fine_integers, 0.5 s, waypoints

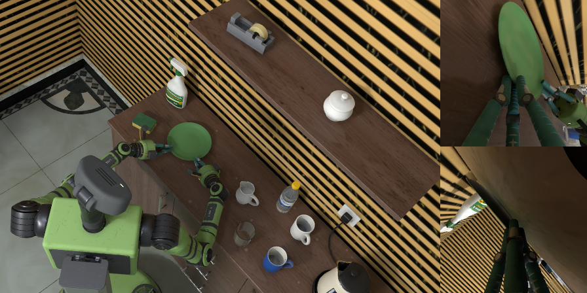R 563 -326 17, 83 41 -38, -34 -17 -93, 8. L 608 -197 17, 41 -83 -38, 16 -34 93, 10. Camera -507 -202 1868, 53 -10 -84, 4 -99 14
56253,-32572,1675,-17231,10737,-7195,770,60814,-19674,1745,19184,4408,2990,954

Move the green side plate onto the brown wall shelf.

56182,-32523,1845,-17202,10752,-7176,18,60730,-19715,1975,19230,4286,2929,30
